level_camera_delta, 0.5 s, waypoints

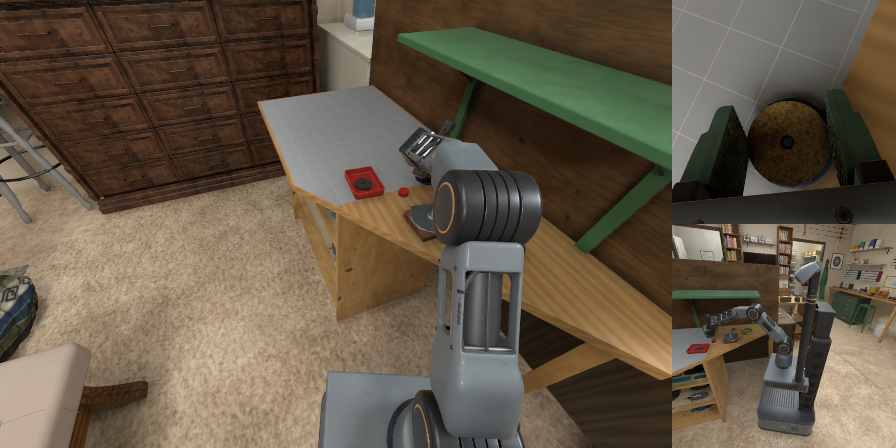R 284 461 673, 46 67 58, 79 -1 -61, 53. Base. Camera 504, 0 73 69, 100 0 0

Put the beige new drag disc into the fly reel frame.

R473421360500499500489
